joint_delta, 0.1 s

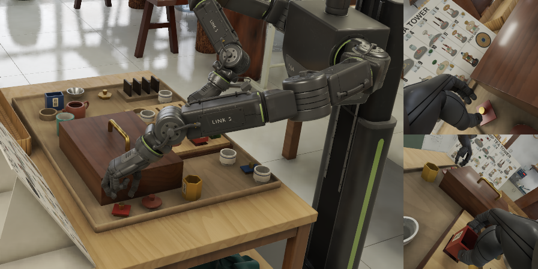R joints 111 13 -118 122 56 -67 111, 432 31 880, 0 0 -100, 98 18 0, 33, tips 13 17 104, 20 63 105, 6 63 105, -8 35 47, -18 35 43. L joints 95 37 -115 58 100 -37 8, 703 283 864, 0 0 -100, -98 22 0, 24, tips 12 -21 104, 20 -57 106, 5 -58 105, -9 -34 55, -18 -33 50. Torso joints 643. Base. Camera 978 1397 1614, -33 -82 -46, -94 33 9

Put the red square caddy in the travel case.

R492500494500488503501485t501518496i500492499m499491498r499501500l501499501 L500500500500500500500499t500500500i500500499m500500500r500500500l501500500
